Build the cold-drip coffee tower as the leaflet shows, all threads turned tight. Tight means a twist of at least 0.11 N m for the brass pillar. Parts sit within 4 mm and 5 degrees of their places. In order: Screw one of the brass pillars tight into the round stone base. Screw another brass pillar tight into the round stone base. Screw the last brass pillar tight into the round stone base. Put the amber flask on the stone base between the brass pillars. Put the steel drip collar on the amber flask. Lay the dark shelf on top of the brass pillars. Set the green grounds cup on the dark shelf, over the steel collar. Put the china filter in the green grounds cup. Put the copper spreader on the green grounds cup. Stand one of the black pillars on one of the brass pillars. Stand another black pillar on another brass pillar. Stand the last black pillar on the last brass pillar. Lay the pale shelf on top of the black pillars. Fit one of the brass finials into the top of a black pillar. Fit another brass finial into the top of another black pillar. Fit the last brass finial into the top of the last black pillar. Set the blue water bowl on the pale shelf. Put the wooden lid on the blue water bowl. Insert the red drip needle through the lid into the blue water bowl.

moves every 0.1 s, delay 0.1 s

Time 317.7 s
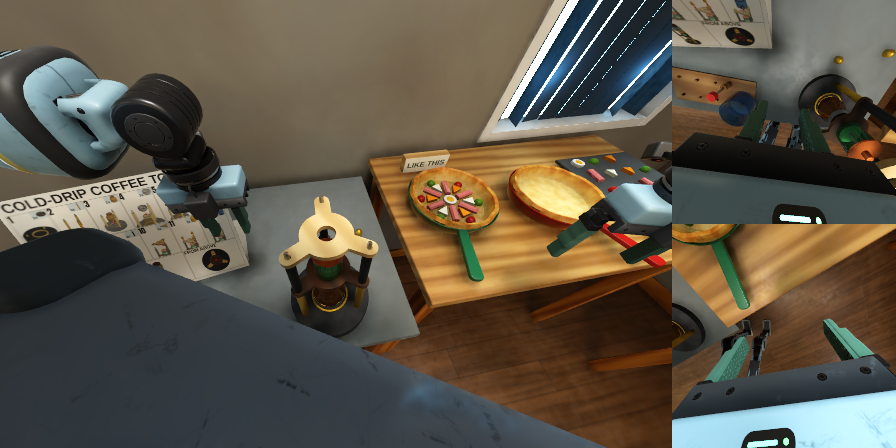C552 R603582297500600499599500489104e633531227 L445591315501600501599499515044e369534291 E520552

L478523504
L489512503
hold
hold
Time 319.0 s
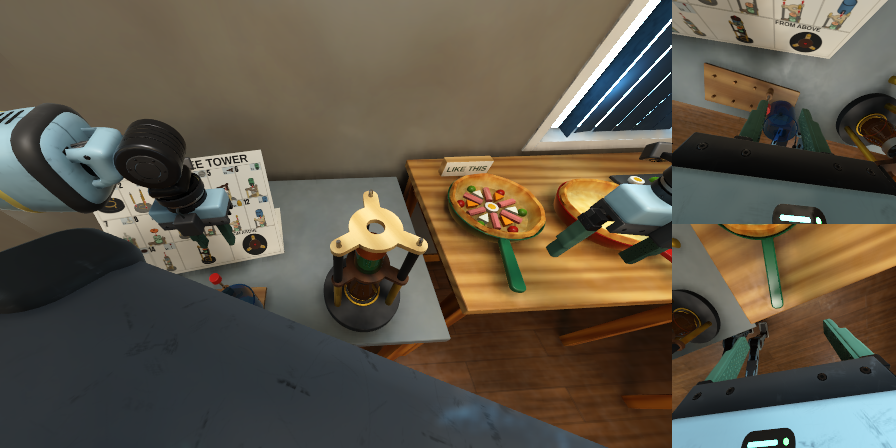C552 R603582297500600499599500489104e636531225 L436600316501600501599499515044e369538290 E520552

B477518546
B485511530
hold
hold
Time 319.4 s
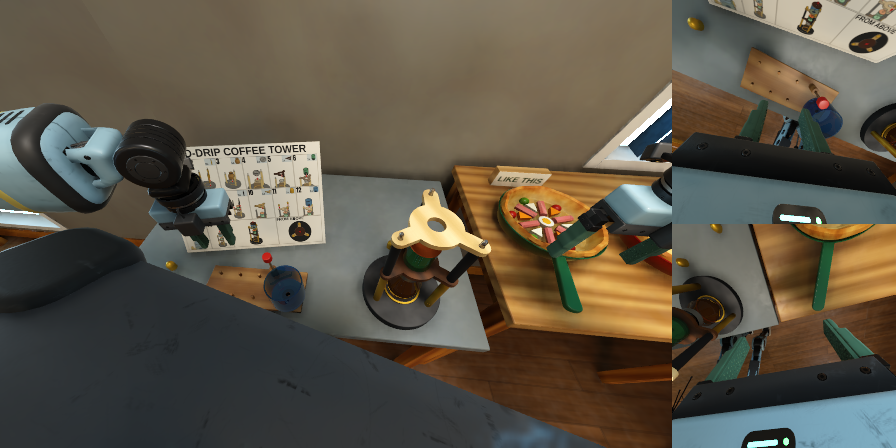C552 R604582297501600499599499489104e634531227 L437600316501600501599499515044e366539286 E520552

hold
hold
L498500499
hold
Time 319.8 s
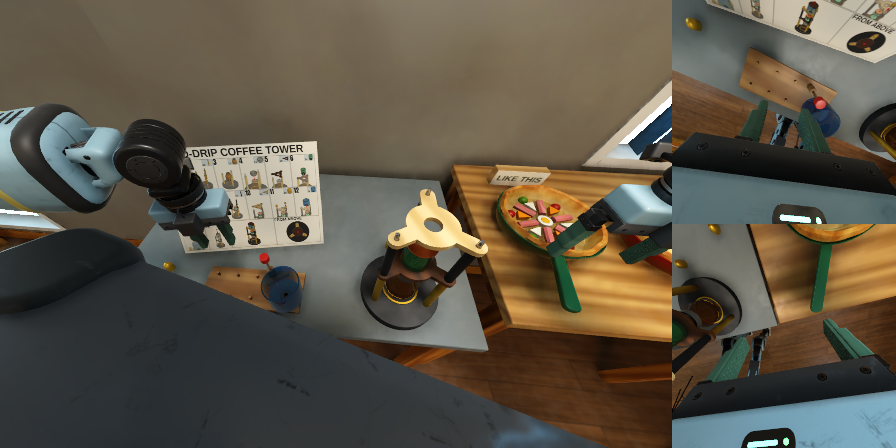C552 R603582297500600499599500489104e633531227 L436600316500600501599500515044e365538286 E520552

hold
hold
hold
hold
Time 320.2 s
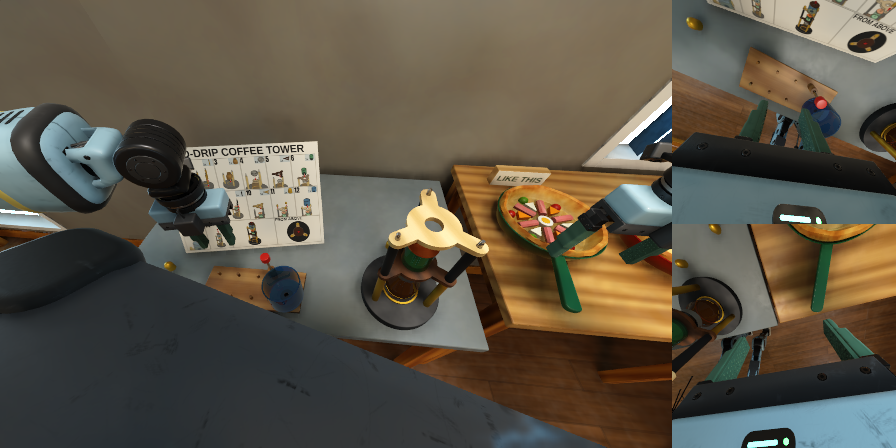C552 R603582297500600499599500489104e633531227 L436600316500600501599500515044e365538286 E520552

L491505509
L482511520
L471517530
L462522535
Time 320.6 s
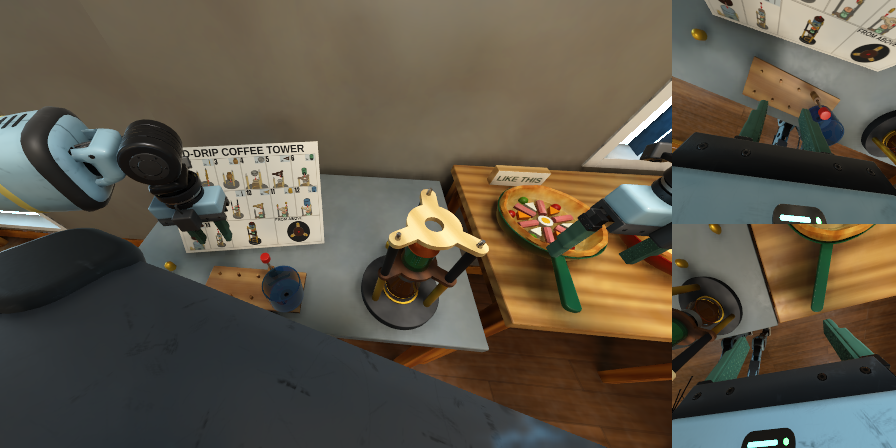C552 R603582297500600499599500489104e633531227 L427606326500600501599500515044e363541283 E520552

L455525532
L451526525500501500500
L448527515
L446527505
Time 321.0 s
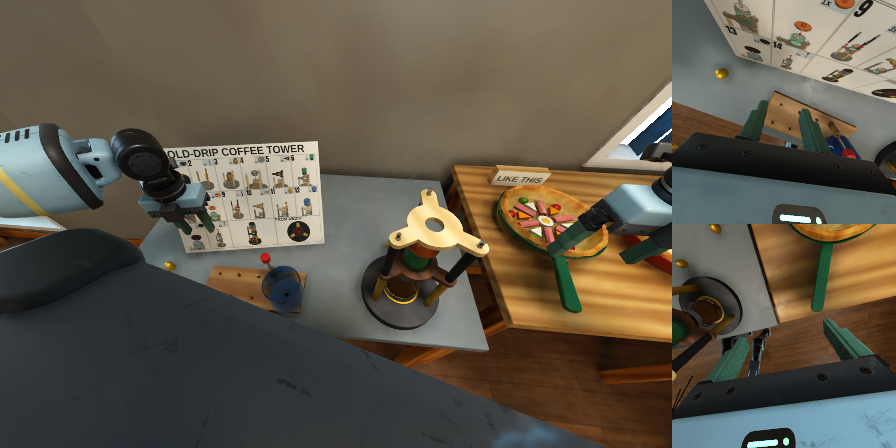C552 R603582297500600499599500489104e633531227 L408616334501600500599499514044e360545276 E520552

L445527494
L447526486
L452526481
L459527480e494508471
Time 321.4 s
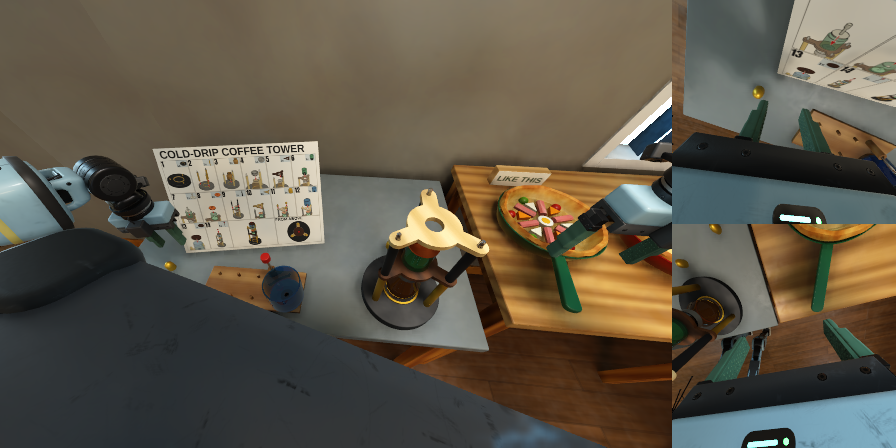C552 R603582297500600499599500489104e633531227 L385628329500600500599500514044e355548262 E520552

L475528487e497502487
L491525496500501500500e501497505
L499515500
L500505500
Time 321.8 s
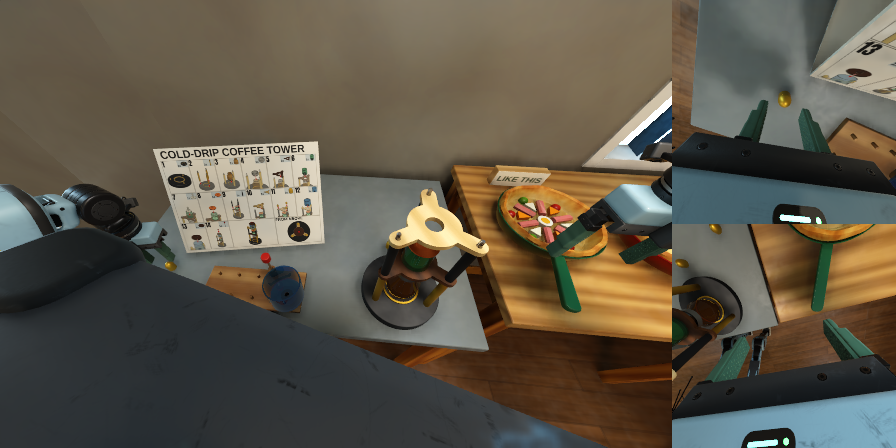C552 R603582297500600499599500489104e633531227 L378638326500600500599500513044e355549260 E520552

hold
hold
hold
hold
L501500501
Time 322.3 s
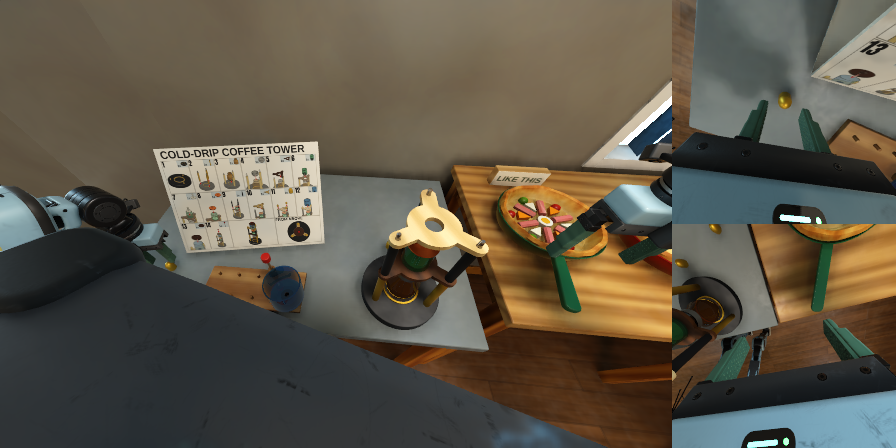C552 R603582298500600499599500489104e633531227 L378638326500600500599500513044e355549260 E520552

hold
L501500500
hold
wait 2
L500510500
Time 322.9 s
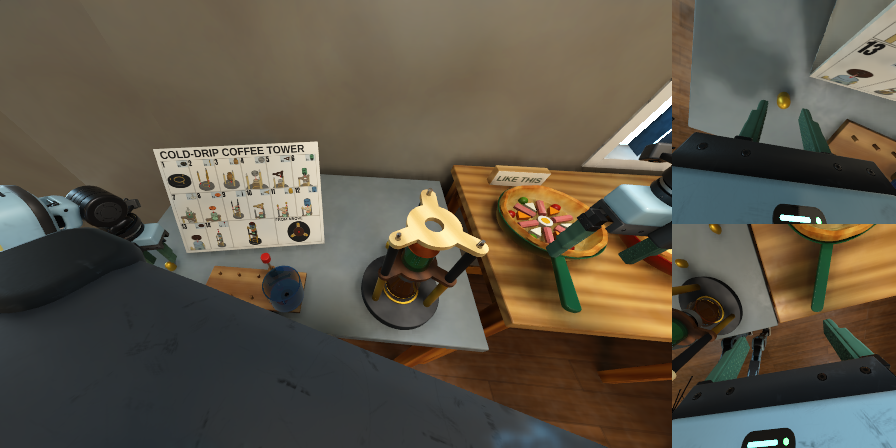C552 R603582298500600499599500489104e633531227 L378638326500600500599500513044e355549261 E520552

L499520500500500501500e502495514
L499523500e504494517
L500521500e504496516
L501512501
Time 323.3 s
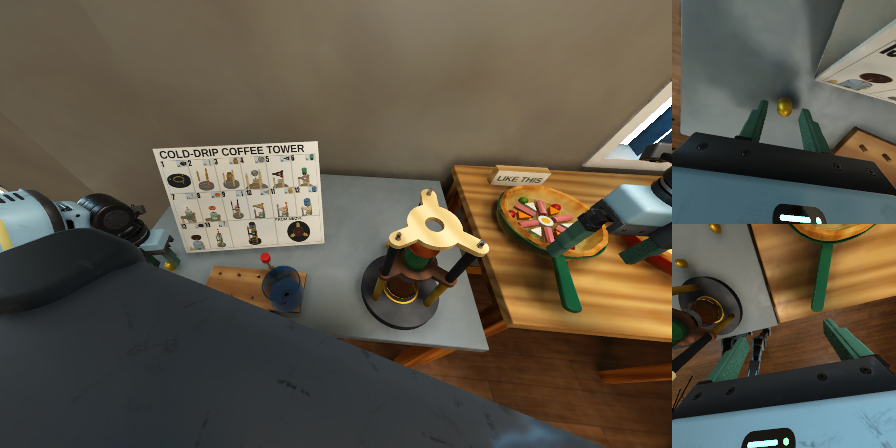C552 R603582297500600499599500489104e633531227 L378646326499600500599501513044e357547267 E520552

hold
L500500500
L500500500500500500475
L500500500
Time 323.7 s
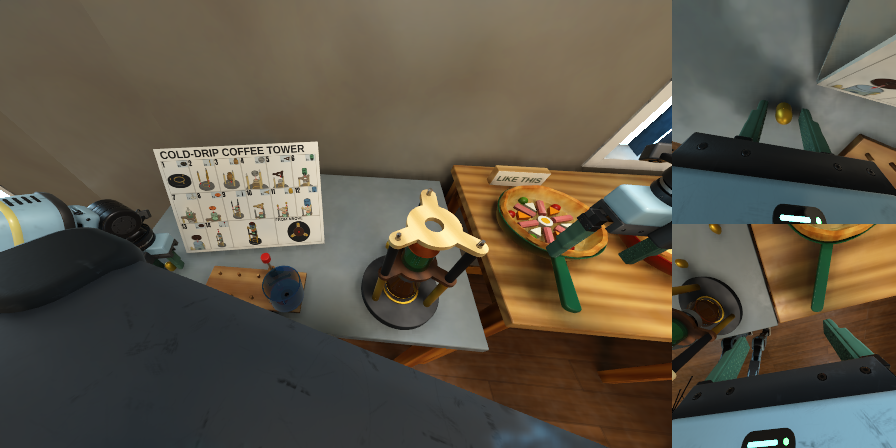C552 R603582298500600499599500489104e633531227 L378648326499600500599501513044e357547268 E520552

hold
hold
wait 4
L500500499
hold
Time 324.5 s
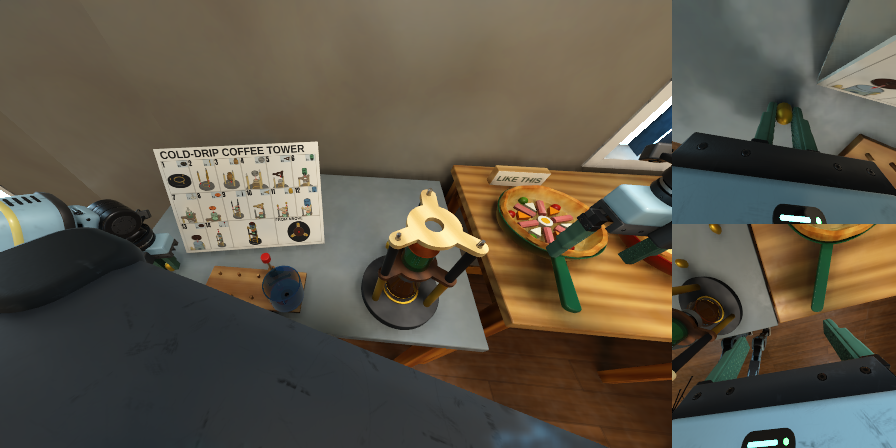C552 R603582298500600499599500489104e633531227 L378648326499600500599501513021e357547268 E520552

hold
hold
L501488501500500500496
L504477502
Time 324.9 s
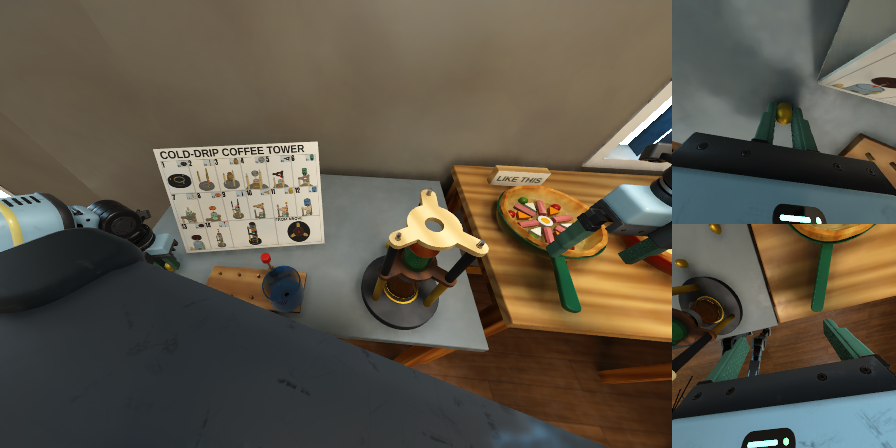C552 R603582297500600499599500489104e633531227 L379644326499600500599501513021e357547267 E520552

L513474504
L524476507
L537475512
L547474515
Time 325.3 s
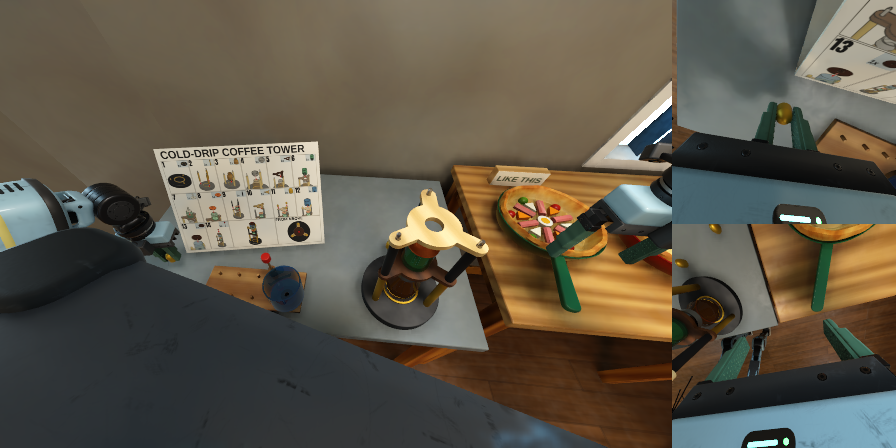C552 R603582298500600499599500489104e633531227 L389635329499600500599501513021e357546268 E520552

L552474516
L554473517
L555472515
L554472512
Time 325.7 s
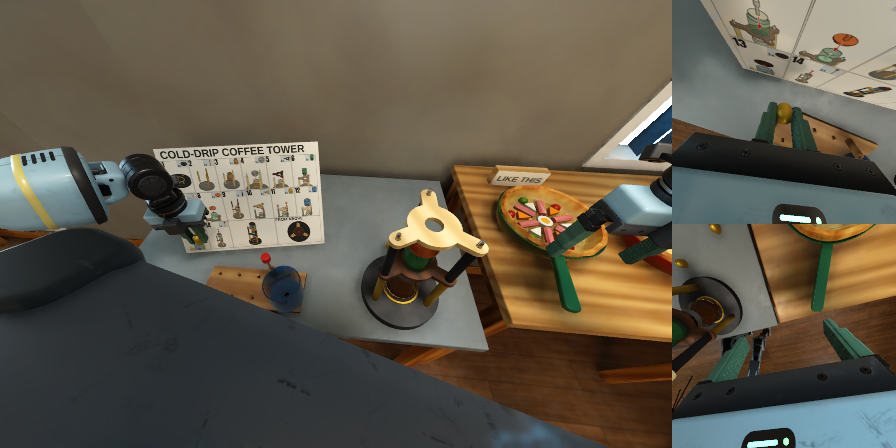C552 R603582298500600499599500489104e633531227 L412623336499600500599501513021e363545282 E520552

L554472508
L555472504e523489534
L555471501
L554470500
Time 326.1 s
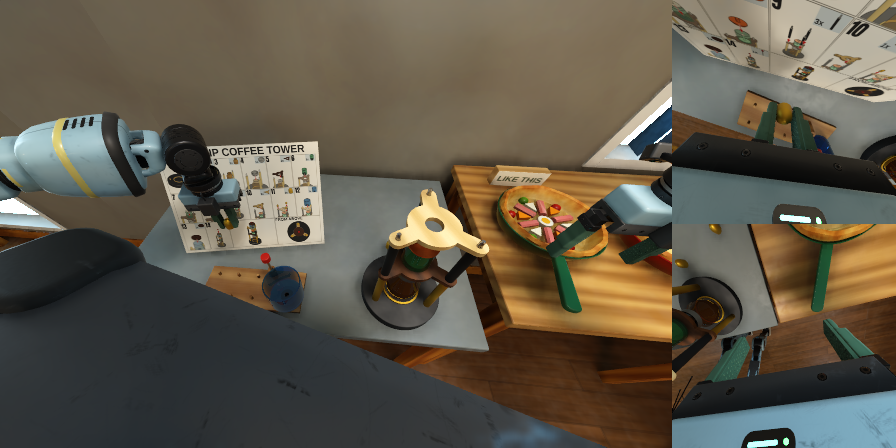C552 R603582297500600499599500489104e633531227 L439608339499600500599501513021e373540297 E520552

L555471498
L555471495
L554471491e537482527
L553471486
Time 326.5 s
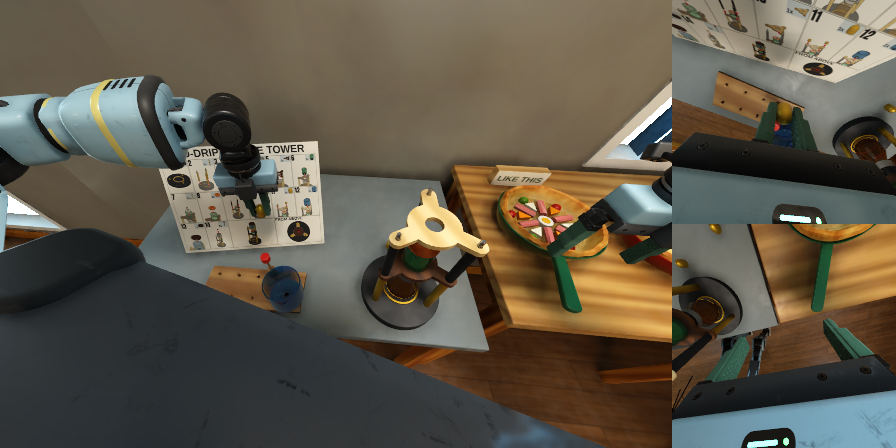C552 R603582297500600499599500489104e633531227 L460597337500600500599500513021e388534310 E520552

L551471483
L551471482
L551471481e545480516
L551471479e548479513
